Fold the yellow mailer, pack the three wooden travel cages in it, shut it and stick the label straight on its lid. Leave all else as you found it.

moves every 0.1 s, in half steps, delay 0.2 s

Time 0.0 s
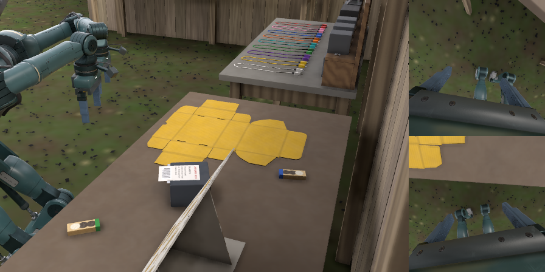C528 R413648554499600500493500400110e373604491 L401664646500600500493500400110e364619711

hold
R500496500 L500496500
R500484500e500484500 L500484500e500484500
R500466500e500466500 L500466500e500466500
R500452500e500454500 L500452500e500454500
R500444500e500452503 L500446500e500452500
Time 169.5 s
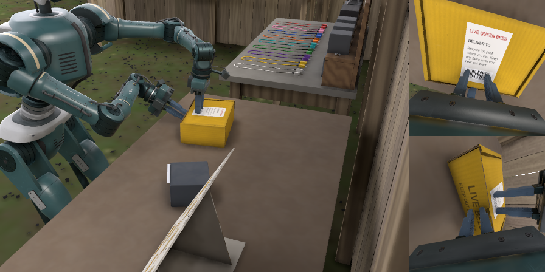C528 R482678614585550483549414490015e425650549 L492671612493600502479501402034e468616681

R475472443502500513508 L498428544
R481476434502500509500 L502432566
R484478432500500507506 L503446578
R486482431500502507500 L506460585
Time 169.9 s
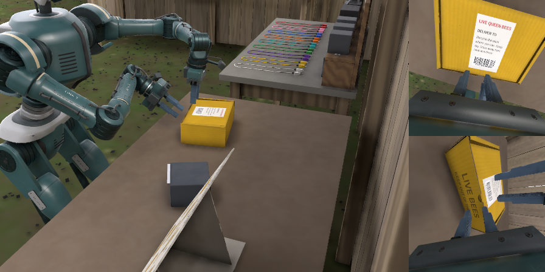C528 R477671605578560484559420488026e425650538 L490659619492600502480500402034e465611689

R486482431502502506505 L508470591
R485482429502500506500 L508476594e457484562
R484482432500500507503e488488437 L506478592
R487484442 L506482578
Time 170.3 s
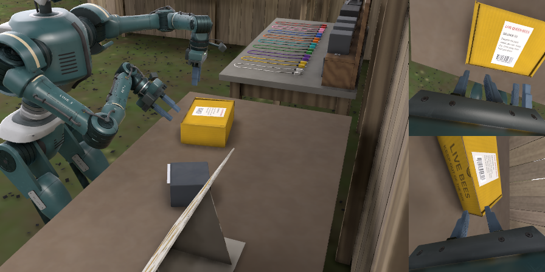C528 R473666590575564485563423487037e423650524 L491651637491600502480500402034e457608702

R492488456500500503500 L505486561
R497496475500500503500 L503494535
R498498491
hold
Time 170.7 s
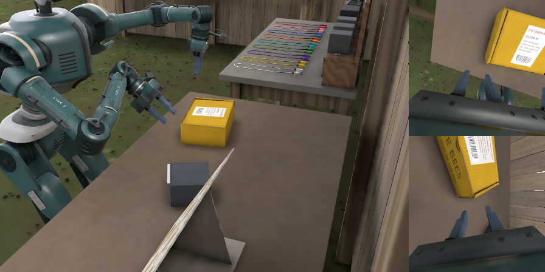C528 R471664579573567485565425487040e421648515 L492648652491600502480500402034e450607709

hold
hold
hold
hold
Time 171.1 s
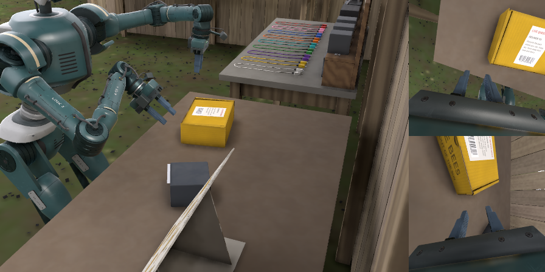C528 R471663579573567485566426487040e421648515 L492648653491600502480500402034e450607709

hold
hold
hold
hold
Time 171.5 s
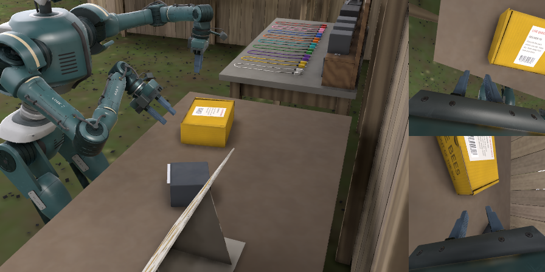C528 R471663579573567485566426487040e421648515 L492648653491600502480500402034e450607709

hold
hold
hold
hold
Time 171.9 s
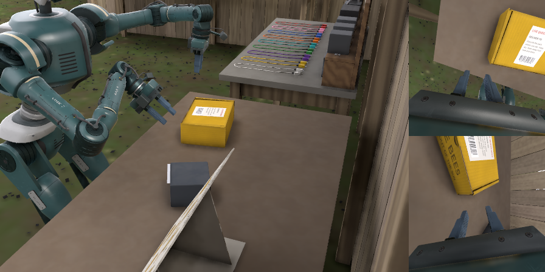C528 R471663579573567485566426487040e421648515 L492648653491600502480500402034e450607709

done
